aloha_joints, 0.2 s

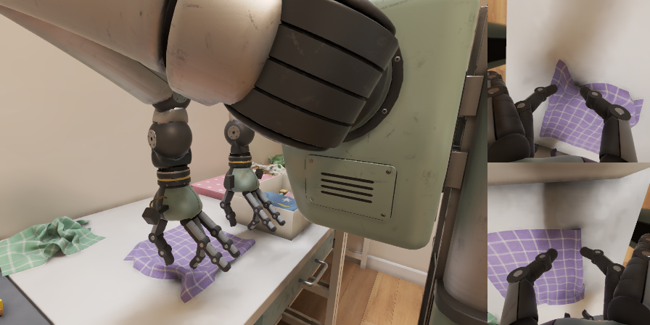R joints 113 27 -119 133 -61 9 11, 344 -105 61, -10 2 -99, -99 -1 10, 35, tips 0 -27 145, 23 103 129, 0 26 146, -23 101 130. L joints 113 28 -119 135 -61 8 28, 336 114 63, -11 -2 -99, 96 28 -11, 35, tips 0 27 145, 23 -101 131, 0 -25 147, -23 -103 129. Torso joints 650. Base. Camera -16 452 352, 54 -82 -19, -83 -55 5
[1.979, 0.490, -2.080, 2.350, -1.066, 0.146, 0.493, 0.28, 0.000, 0.027, 0.145, 0.023, -0.101, 0.131, 0.000, -0.025, 0.147, -0.023, -0.103, 0.129, 1.968, 0.466, -2.070, 2.318, -1.067, 0.150, 0.196, 0.28, 0.000, -0.027, 0.145, 0.023, 0.103, 0.129, 0.000, 0.026, 0.146, -0.023, 0.101, 0.130, 0.650, 0.000, 0.000, 0.000]

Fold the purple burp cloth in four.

[2.022, 0.483, -2.083, 2.339, -1.070, 0.173, 0.437, 0.28, 0.000, 0.027, 0.145, 0.023, -0.103, 0.129, 0.000, -0.025, 0.147, -0.023, -0.103, 0.129, 1.998, 0.459, -2.059, 2.309, -1.086, 0.171, 0.198, 0.28, 0.000, -0.027, 0.145, 0.023, 0.103, 0.129, 0.000, 0.026, 0.146, -0.023, 0.103, 0.128, 0.649, 0.000, 0.000, 0.000]
